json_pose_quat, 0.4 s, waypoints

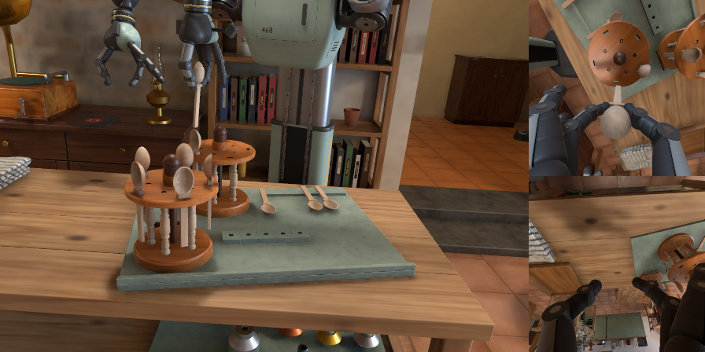R 520 -299 281, 38 20 -90, -41 91 3, 44, tips 0 -32 144, 23 103 129, 0 30 147, -23 103 129. L 543 -49 307, 2 0 -100, 100 -3 2, 17, tips 0 18 144, 23 -78 145, 0 -17 146, -23 -78 145. Base. Camera 1376 484 451, -86 -36 -35, -41 91 6
{"right": {"position": [0.520, -0.299, 0.281], "rotation": [0.214, -0.204, 0.954, 0.059], "gripper": 0.044, "thumb": [0.000, -0.032, 0.144], "index": [0.023, 0.103, 0.129], "middle": [0.000, 0.030, 0.147], "ring": [-0.023, 0.103, 0.129]}, "left": {"position": [0.543, -0.049, 0.307], "rotation": [0.006, 0.716, 0.698, 0.006], "gripper": 0.017, "thumb": [0.000, 0.018, 0.144], "index": [0.023, -0.078, 0.145], "middle": [0.000, -0.017, 0.146], "ring": [-0.023, -0.078, 0.145]}, "base": [0.000, 0.000, 0.000]}

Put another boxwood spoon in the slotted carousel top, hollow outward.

{"right": {"position": [0.521, -0.297, 0.281], "rotation": [0.213, -0.204, 0.954, 0.059]}, "left": {"position": [0.543, -0.054, 0.274], "rotation": [0.005, 0.710, 0.704, 0.013], "gripper": 0.003, "thumb": [0.000, 0.012, 0.142], "middle": [0.000, -0.007, 0.142]}}
